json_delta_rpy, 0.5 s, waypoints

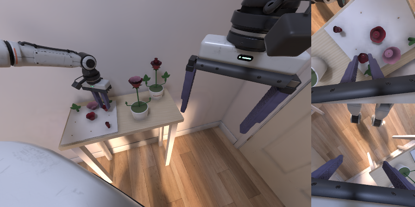R 373 0 300, 0 0 -100, 0 100 0, 128. L 433 504 52, 0 0 -100, -25 97 0, 32. Base. Camera 144 38 521, 64 33 -69, 45 -89 0

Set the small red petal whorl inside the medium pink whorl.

{"right": {"position": {"x": -0.4, "y": -0.2, "z": 0.2}}, "left": {"position": {"x": 9.6, "y": -24.2, "z": 104.3}, "rotation": {"roll": 0.0, "pitch": 0.3, "yaw": -9.3}, "grip": 0.20}}
